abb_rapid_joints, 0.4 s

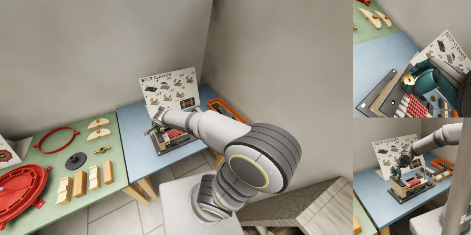R joints -55 -8 -29 129 -27 25 35, 416 152 143, -2 1 -100, 98 20 -2, 23, tips 14 21 104, 20 57 106, 5 56 106. Torso joints 506. Base. Camera 17 140 657, 66 -16 -74, -23 -97 0
MoveAbsJ [-55.1,-8.0,-29.5,129.2,-27.1,24.6,34.5], vmax, fine, tool0;
g_MoveTo 22.9;
Set_thumb [14.1,21.4,103.9];
Set_index [20.3,57.5,105.6];
Set_middle [4.8,56.5,105.7];
Set_torso [505.9];
Set_base [0.0,0.0,0.0];

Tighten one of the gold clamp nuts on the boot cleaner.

MoveAbsJ [-50.6,6.7,-13.3,114.9,-40.6,59.8,102.9], vmax, fine, tool0;
g_MoveTo 8.2;
Set_thumb [17.5,38.5,98.6];
Set_index [18.1,43.1,101.5];
Set_middle [4.8,46.5,102.1];
Set_base [-0.2,0.1,0.0];
